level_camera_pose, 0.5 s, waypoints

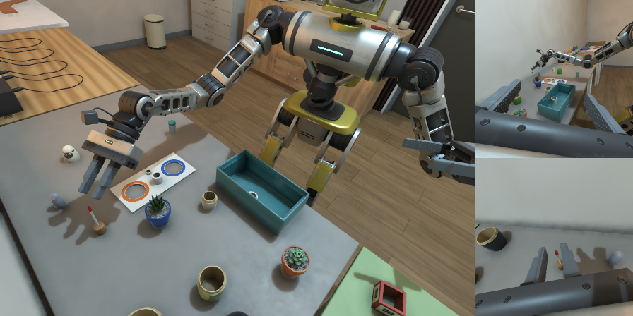R -264 437 334, -32 55 -77, -92 0 38, 24. L 406 295 372, -97 7 23, 24 33 91, 110. Base. Camera 572, 7 68 73, 99 -10 0
R434609333468555423408500538024 L601574343403507523524533591110 B500500500

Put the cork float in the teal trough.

R432619329468554422407500538024 L602574343403507523524533591110
